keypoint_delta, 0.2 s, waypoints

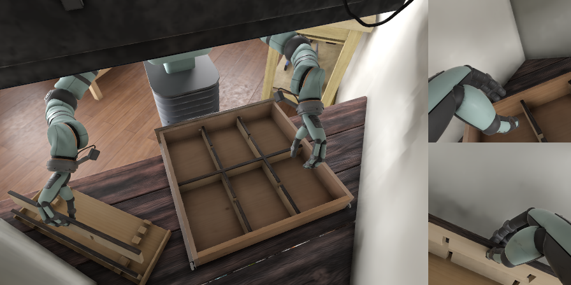R -370 528 215, 26 84 -48, -46 -34 -82, 4, tips 13 31 105, 19 47 105, 4 48 105. L 205 481 346, -32 86 -40, -43 24 87, 36, tips 12 -15 105, 18 -64 105, 4 -64 105. Base. Camera 1452, -3 76 65, 100 3 0

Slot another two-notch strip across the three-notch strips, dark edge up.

R500494501497498496501501503t502520491i497488495m500493497 L500500500502499496498501504t500500500i500501500m500500500 B500499500
